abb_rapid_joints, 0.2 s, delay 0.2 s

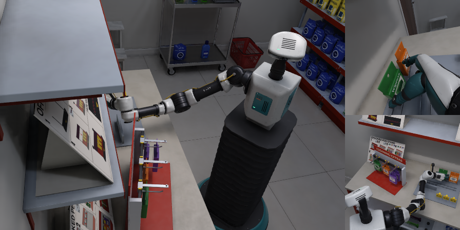R joints 40 39 51 -26 -65 137, 522 -746 112, 63 -51 -58, -63 -77 0, 96, tips 16 -12 123, 24 106 124, 7 106 125, -10 41 66, -22 39 60. Torso joints 316. Base. Camera 1371 317 1226, -64 -41 -65, -61 79 10
MoveAbsJ [40.1,39.3,51.0,-26.1,-64.8,136.8], vmax, fine, tool0;
g_MoveTo 96.0;
Set_thumb [15.5,-12.5,123.0];
Set_index [23.5,105.8,124.2];
Set_middle [6.7,106.4,125.4];
Set_ring [-10.0,40.6,65.8];
Set_little [-21.5,38.6,59.9];
Set_torso [316.4];
Set_base [0.0,0.0,0.0];

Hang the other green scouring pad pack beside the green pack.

MoveAbsJ [50.8,36.8,31.7,-34.7,-54.1,140.7], vmax, fine, tool0;
Set_thumb [16.1,-13.0,122.6];
Set_index [23.5,105.9,124.2];
Set_middle [6.7,106.6,125.4];
Set_ring [-10.0,40.4,65.1];
Set_little [-21.2,39.1,59.6];
Set_base [-0.1,-0.1,0.0];
